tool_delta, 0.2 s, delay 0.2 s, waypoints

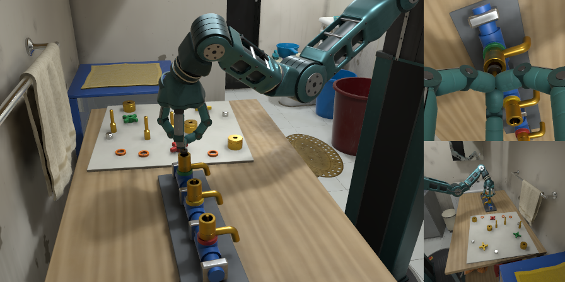R -59 380 717, 0 100 -1, 83 -1 -56, 1, tips 0 -7 135, 8 5 136, -8 5 136. Base. Camera 504, 0 46 89, 100 0 0

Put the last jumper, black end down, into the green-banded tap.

R500500509500500499499t500507494i489493491m511493491 B500500500
